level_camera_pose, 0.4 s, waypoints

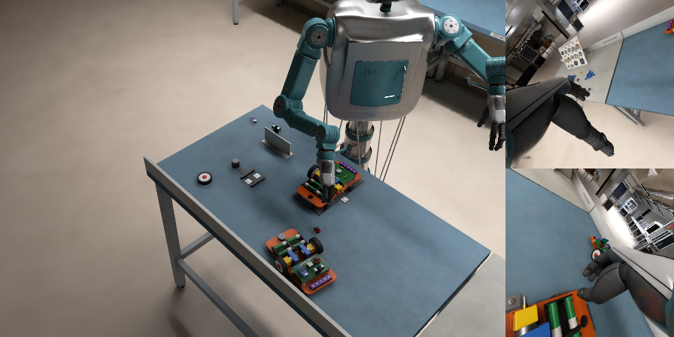R 259 1301 1214, -1 100 -6, -11 -6 -99, 25, tips 15 27 125, 24 67 126, 6 67 125. L 772 1061 1261, 0 100 0, -4 0 100, 96, tips 15 12 123, 21 -106 124, 4 -106 125. Base. Camera 1389, 0 69 72, 100 0 0
R565825554499600494489494401025t500500500i500500500m500500500 L693765565500600500496500600096t500500500i500500500m500500500 B500500500

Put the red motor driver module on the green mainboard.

R554833530502600492534492406025
